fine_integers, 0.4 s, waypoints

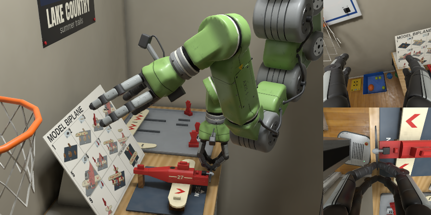R 261 134 81, 5 -3 -100, 97 23 4, 0, tips 18 -5 146, 18 7 146, -18 5 145, -18 -4 145. L 338 545 410, 78 21 -58, 8 -97 -24, 126, tips 18 74 147, 18 -74 147, -18 -74 147, -18 74 147. Base. Camera -54 1204 715, 38 -85 -37, -91 -40 -2
26090,13436,8051,19120,24226,85,0,1792,-547,14569,1842,710,14583,-1842,542,14518,-1842,-359,14532,33838,54522,40954,-25920,433,-12788,12610,1842,7400,14658,1842,-7406,14655,-1842,-7406,14654,-1842,7408,14654,0,0,0

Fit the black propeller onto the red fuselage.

26009,13619,7851,19122,24218,79,0,1786,2455,12569,1942,-3686,11036,-1842,-3458,11318,-1842,3729,11099,33834,54559,40937,-25922,433,-12784,12610,1842,7402,14656,1842,-7410,14652,-1842,-7410,14652,-1842,7410,14652,-15,-16,-2
